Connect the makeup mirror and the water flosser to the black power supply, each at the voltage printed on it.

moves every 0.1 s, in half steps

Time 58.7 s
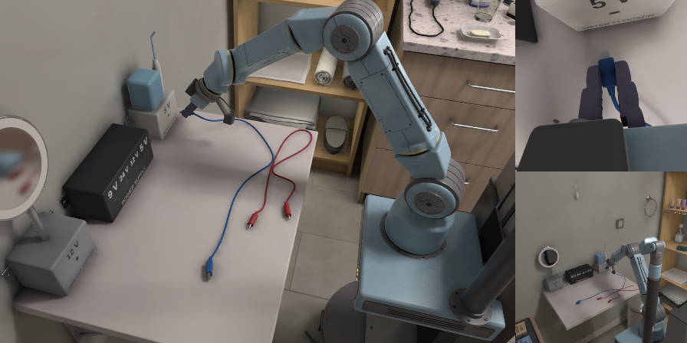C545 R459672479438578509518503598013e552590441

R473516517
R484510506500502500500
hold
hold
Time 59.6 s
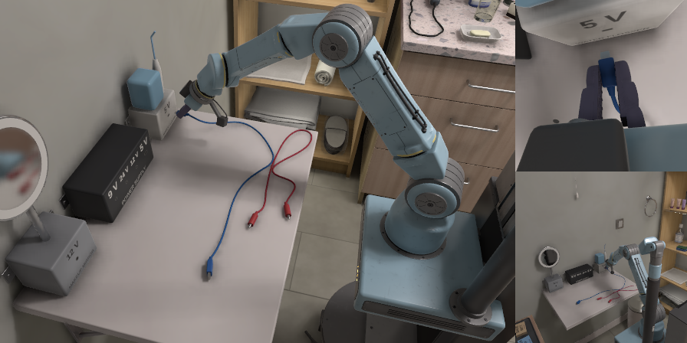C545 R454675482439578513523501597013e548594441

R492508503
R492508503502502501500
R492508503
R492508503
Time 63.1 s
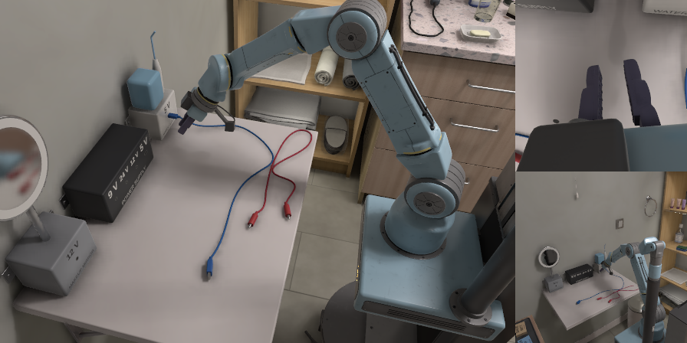C545 R459671457442581486487508599021e554588440

R522506390489448491500
R523506388490448489500e493500490
R524506390490450489500e489504486
R526506387490448489500
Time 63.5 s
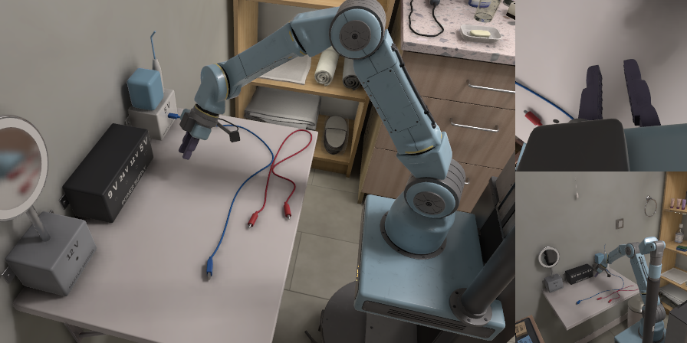C545 R464673433459582461453518586021e554588438

R526506391492448488500
R526504391495448487500
R528504392496448485500
R528506397496448485500
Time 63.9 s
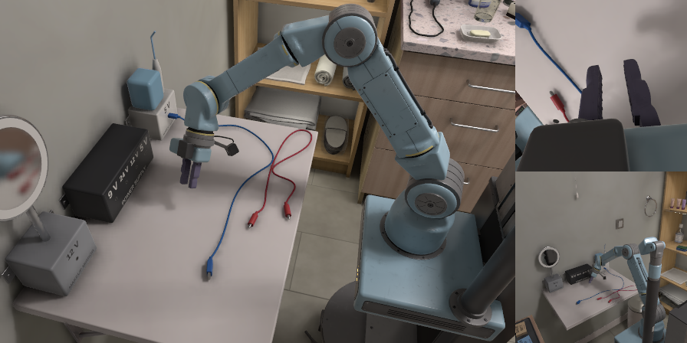C545 R470674410486583446426527562021e549591435

R529506395498448486500
R528504397499448487500
R528504397499448487500
R525510404500450485500
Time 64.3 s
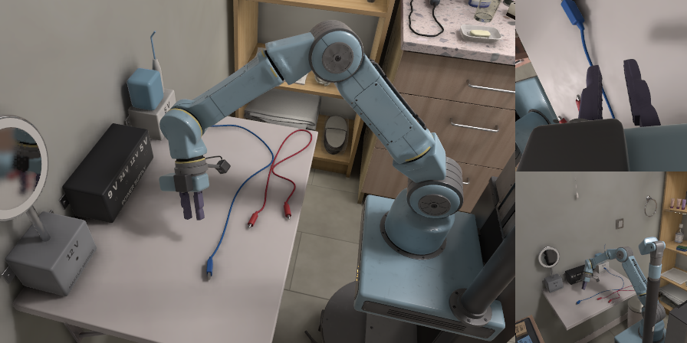C545 R477675388516582446412536529021e540596428

R524514412501456487500
R520520426502462490500
R516524439503468493500
R510524458502478495500
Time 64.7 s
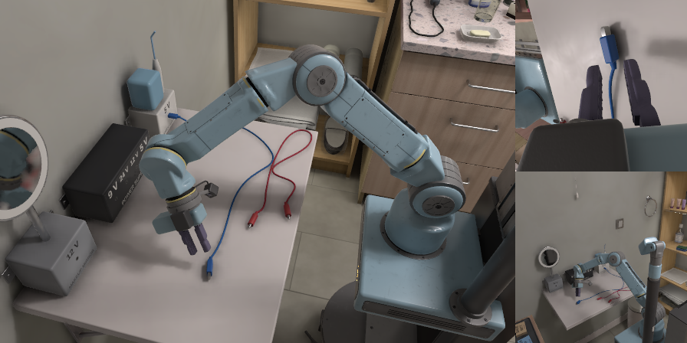C545 R481679371538581456410544503021e532604419

R507520475502486496500
R505510489
R502504496
hold
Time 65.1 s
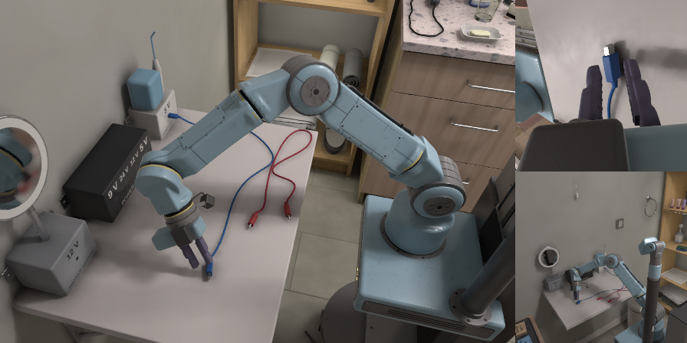C545 R482682368542581459411545498021e529606416

hold
R500506500500500500504
R499512502
R497514501498502499500
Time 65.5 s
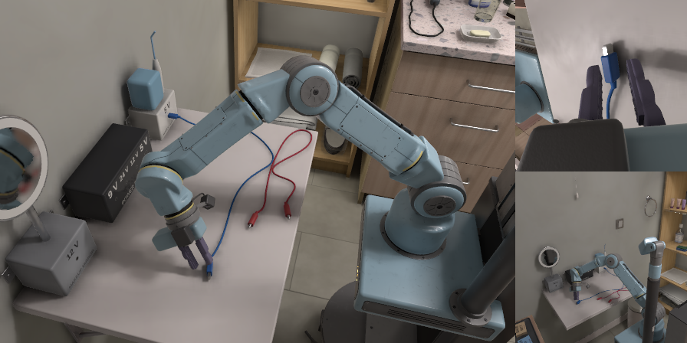C545 R482683368542581459411545498025e529607416

R497514501498502499496
R500514500
R503512499
R509508500
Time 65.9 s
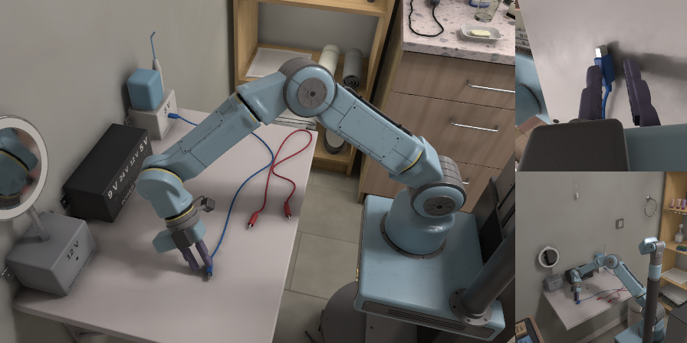C545 R482685368542580458411545498021e528608417

R515508500
R520510500
R520514500501500503500
R513520499502500521500
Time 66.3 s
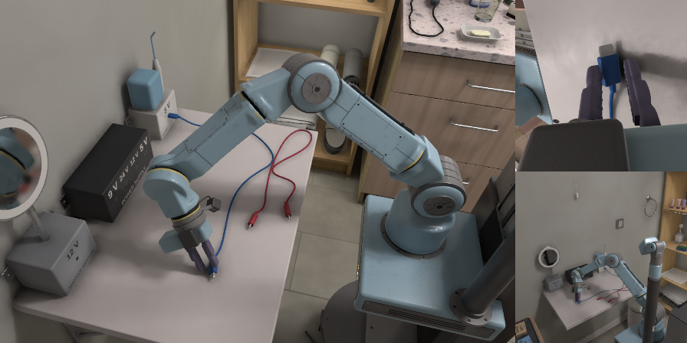C545 R485685368542580458411545498021e530605418

R506524501500500539500e539454495
R505518498500502550500e553440484
R505520498501502557500e558440478
R504516500501500546490e547456482
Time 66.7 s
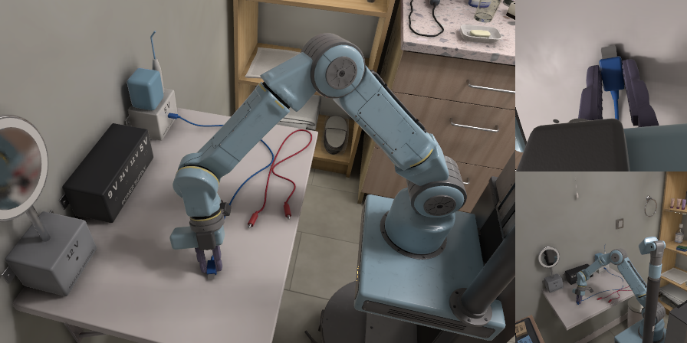C545 R486689368511590457401512498020e541594415

R502510501501500522480e523480488
Re504496495
hold
hold
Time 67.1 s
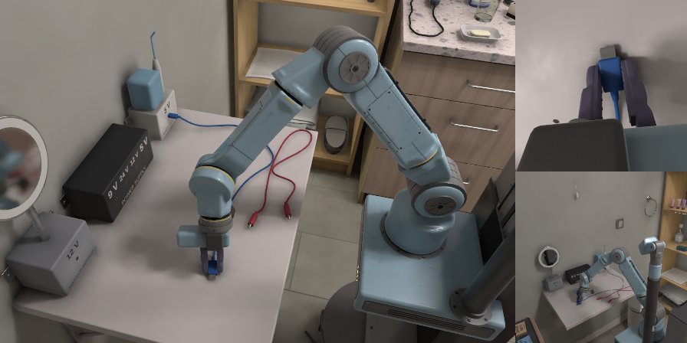C545 R486690368502590457400501498019e544591414

R502504501
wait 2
R502492501
R500474504501504498500
R492446514500510500500
R483428528497520501500
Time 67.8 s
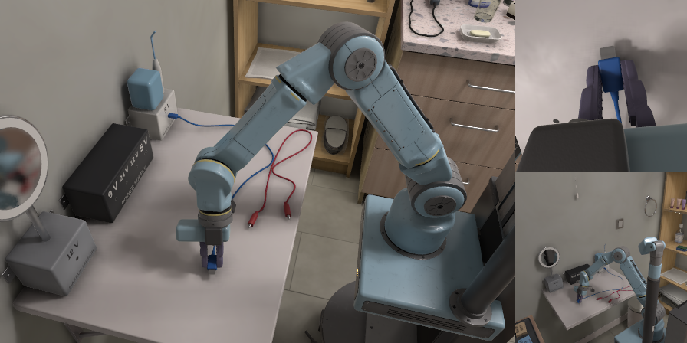C545 R486684369501590457400502502019e547588414

R471440555496540500500
R457462582496560500500
R449482596493570501500
R448496597494572504500
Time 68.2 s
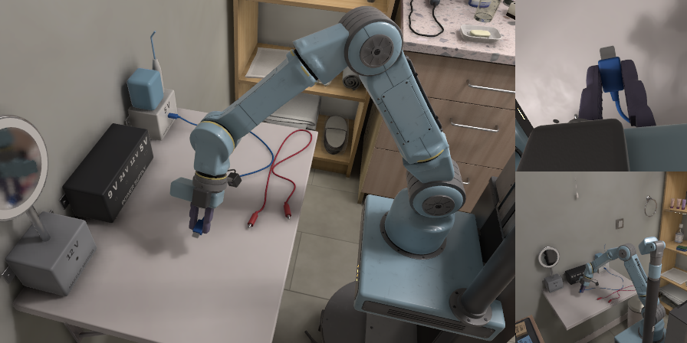C545 R479674382485589457406501535019e554584418

R447502601496574505500
R445500605496576505500
R448500604496574505500
R449500606498574505500
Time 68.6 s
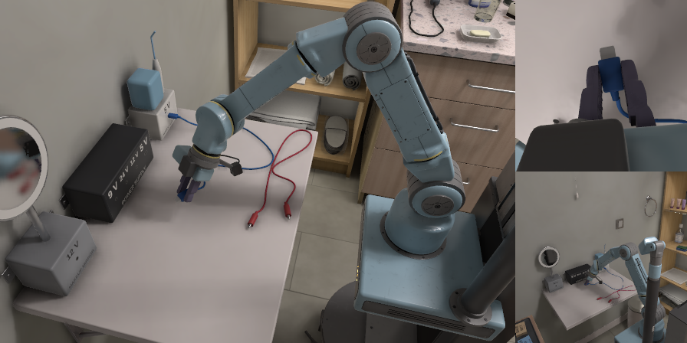C545 R466674407458586470444501583019e555584420

R449502604499574506500
R450502603499572506500
R450504598499570506500
R451506592501562507500
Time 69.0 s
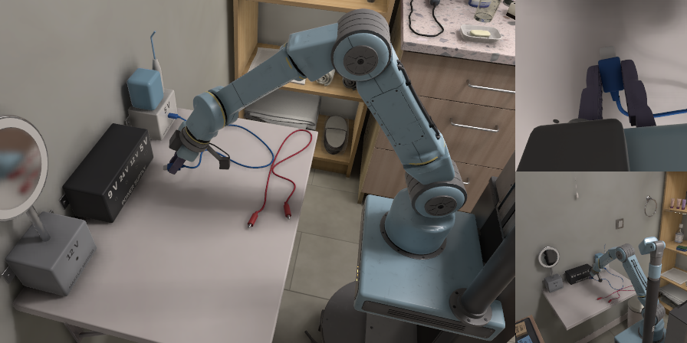C545 R455674430445583496495501600019e550586416

R453510571502548505500
R456514555501536503500
R464516532502520501500
R471516516e470528484
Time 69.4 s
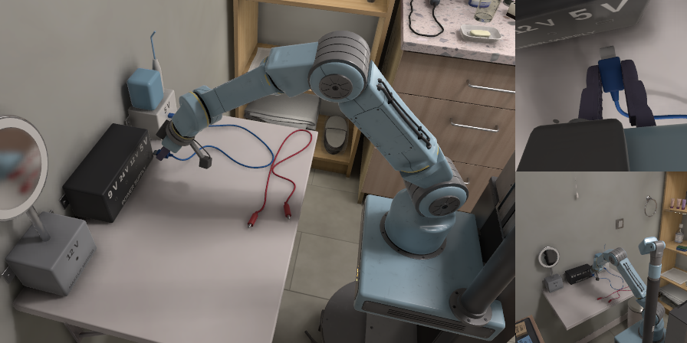C545 R446677442444582513522500597019e541594410

R485510504e484516493
R496504500500500500500
hold
hold
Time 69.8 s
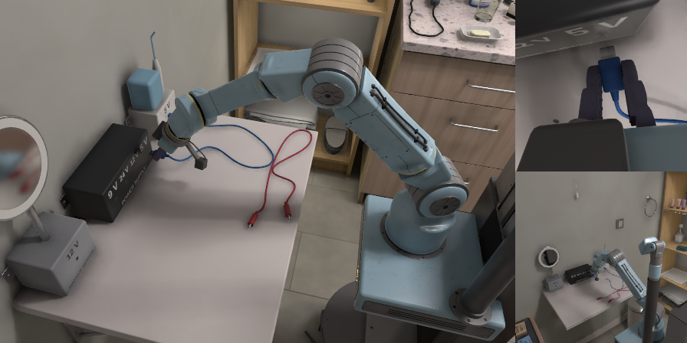C545 R444678443444582513523500597019e539596409

hold
R496502498
R492502499503502499500
R489502500
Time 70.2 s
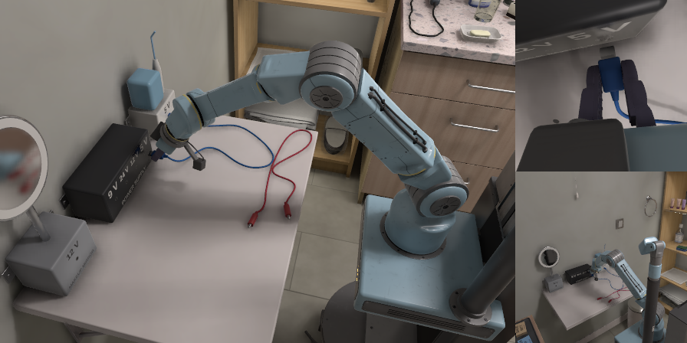C545 R443678443444582514523499597019e538596408

R488500501
R488500503502500501500
R488502503
R490502502
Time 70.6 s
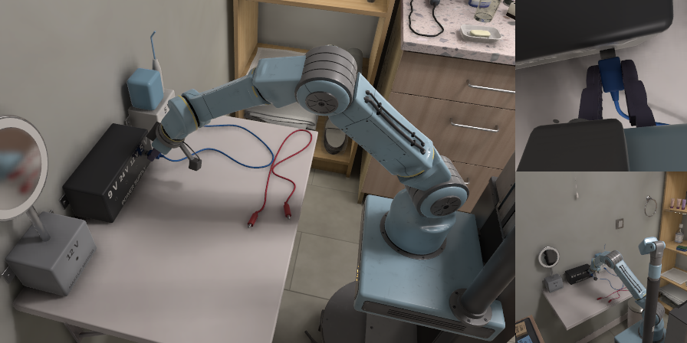C545 R441678443444581515524498597019e536598407

R489502504
R488502503
R485502504
R483502503
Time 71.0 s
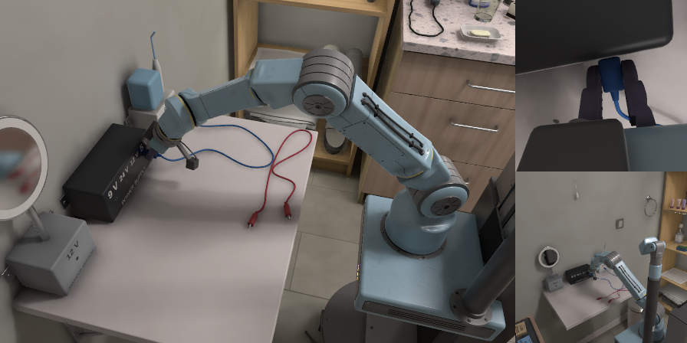C545 R439678443444582515524498597019e535600407

R485502504
hold
hold
R492502503
R497502501499498502510
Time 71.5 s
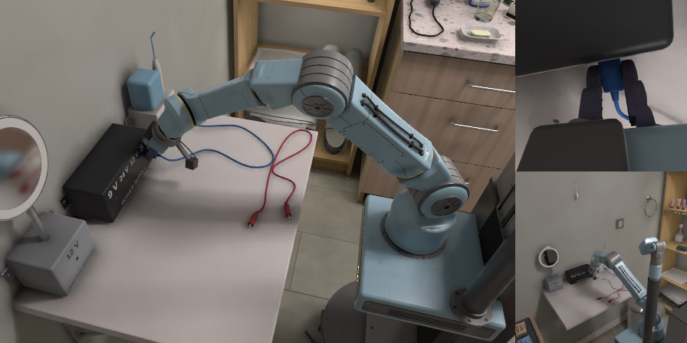C545 R439678443444582515524498597019e535600407

R497502501499498502509
R499502502500500500500
hold
hold
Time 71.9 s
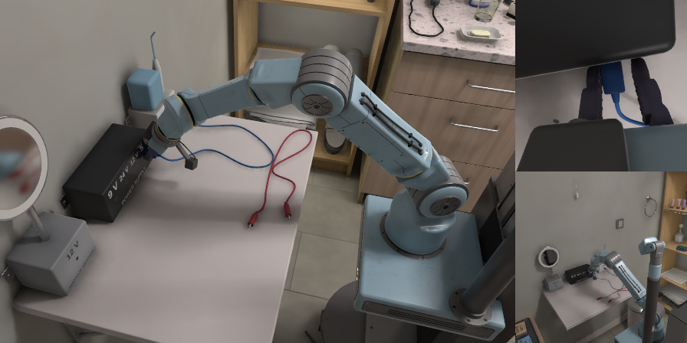C545 R438678443444582515523499597028e535600408

hold
R508490497
R519478491500498500494
R537460481500492500500
R557456470501482498500
